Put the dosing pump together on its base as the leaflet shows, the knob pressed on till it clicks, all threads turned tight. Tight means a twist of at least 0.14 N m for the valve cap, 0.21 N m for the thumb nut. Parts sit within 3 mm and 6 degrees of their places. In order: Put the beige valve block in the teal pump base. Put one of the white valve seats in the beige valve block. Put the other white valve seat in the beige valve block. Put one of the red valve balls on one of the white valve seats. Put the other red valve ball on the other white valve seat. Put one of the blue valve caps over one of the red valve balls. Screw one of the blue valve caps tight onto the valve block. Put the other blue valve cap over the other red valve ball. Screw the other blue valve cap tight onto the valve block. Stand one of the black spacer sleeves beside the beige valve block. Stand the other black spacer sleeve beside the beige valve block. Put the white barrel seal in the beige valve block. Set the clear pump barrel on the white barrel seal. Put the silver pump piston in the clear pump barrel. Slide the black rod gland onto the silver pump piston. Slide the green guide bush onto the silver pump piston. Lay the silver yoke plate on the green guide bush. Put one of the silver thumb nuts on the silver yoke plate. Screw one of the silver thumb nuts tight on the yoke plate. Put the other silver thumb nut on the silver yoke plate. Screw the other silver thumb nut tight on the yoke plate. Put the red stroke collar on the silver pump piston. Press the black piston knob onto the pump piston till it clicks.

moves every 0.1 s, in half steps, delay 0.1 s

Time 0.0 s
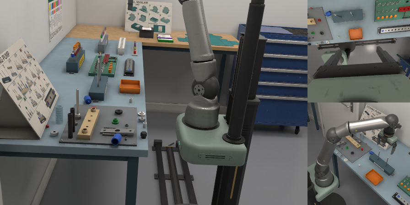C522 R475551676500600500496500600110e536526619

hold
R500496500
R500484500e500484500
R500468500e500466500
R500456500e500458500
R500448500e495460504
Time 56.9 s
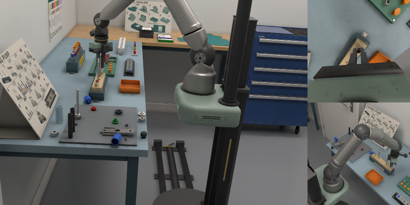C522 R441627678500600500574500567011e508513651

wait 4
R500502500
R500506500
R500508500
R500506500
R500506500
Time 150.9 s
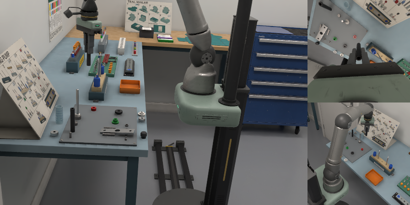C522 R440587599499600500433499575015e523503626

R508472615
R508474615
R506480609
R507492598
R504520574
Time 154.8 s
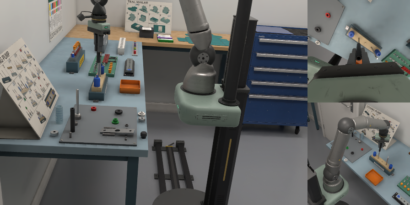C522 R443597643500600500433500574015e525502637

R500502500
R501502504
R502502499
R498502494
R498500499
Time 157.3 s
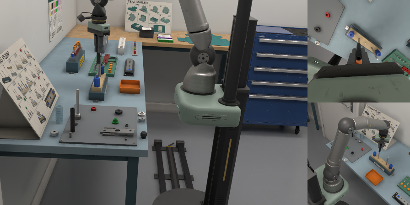C522 R443598643500600500433500574015e525502637

R500506500
hold
hold
hold
R500514500
R500532500
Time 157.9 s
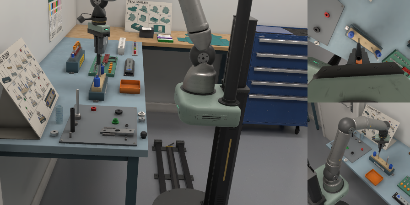C522 R443599643500600500433500574015e524502637

R499546498
R500552500
R500556500
R500556500
R500550500
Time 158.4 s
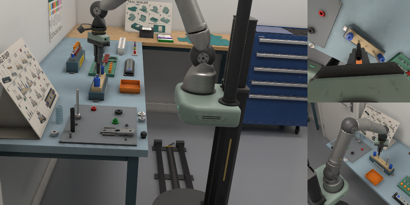C522 R443610643500600500433501574015e519505637

R500538500
R500528500
R500518500
R500508500
R500502500500500500510
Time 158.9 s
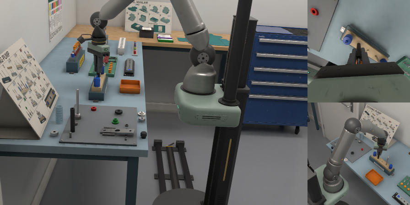C522 R443622642500600500433501574015e514507638

hold
hold
hold
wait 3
R500484500
R500464500
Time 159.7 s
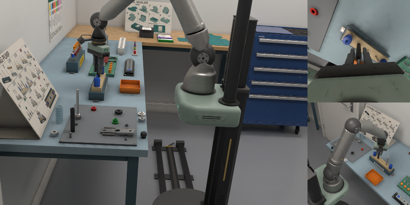C522 R443622642500600500433501574025e514507638

R500442500
R498426501
R499416498
R500412494
R497412478
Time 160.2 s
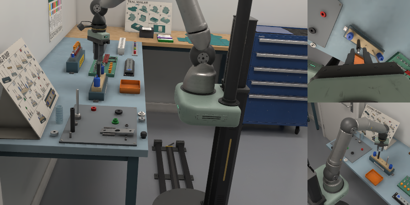C522 R443605642500600500433500574025e522503637

R496422457
R494448431
R494476410500502500503
R491500394
R491512388
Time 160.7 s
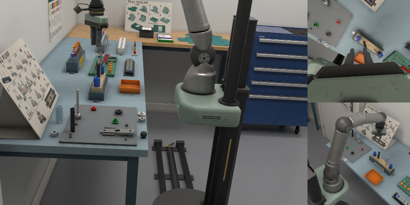C522 R442588630500600500433500574027e527501633

R491518388
R493520387
R492520385
R491518386
R491518386
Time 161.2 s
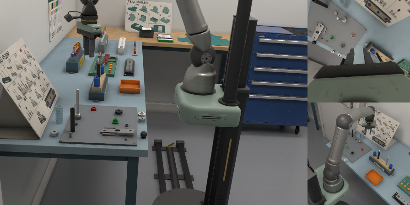C522 R439592596500600500433500575028e520505625

R491518388
R492518385
R493518387500500500503
R491522388
R492528392
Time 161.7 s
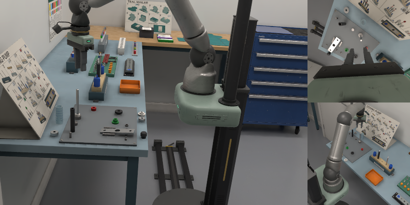C522 R437597567500600500433500575028e509513611

R493542408
R495558428
R496570453
R498574471
R500560487
